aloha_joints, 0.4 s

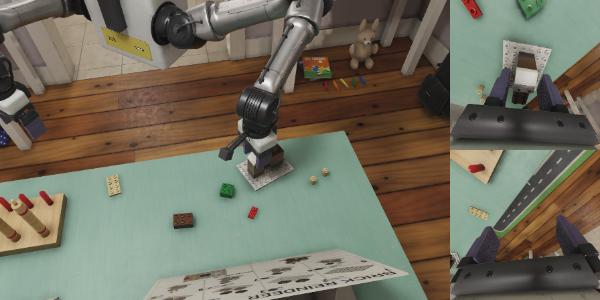R joints 104 -2 -83 65 -80 102 -111, 542 94 195, 0 0 -100, 0 -100 0, 94. L joints 32 121 -48 114 110 -71 -27, 274 596 83, -1 1 -100, -46 -89 0, 46. Torso joints 83. Base. Camera 775 846 805, -51 -36 -78, -52 85 -5
[0.562, 2.109, -0.833, 1.992, 1.915, -1.232, -0.475, 0.49, 1.818, -0.031, -1.446, 1.142, -1.390, 1.777, -1.934, 1.00, 0.083, 0.000, 0.000, 0.000]

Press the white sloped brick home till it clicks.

[0.561, 2.105, -0.840, 1.994, 1.909, -1.224, -0.472, 0.00, 1.818, -0.031, -1.446, 1.143, -1.390, 1.777, -1.934, 1.00, 0.082, 0.000, 0.000, 0.000]
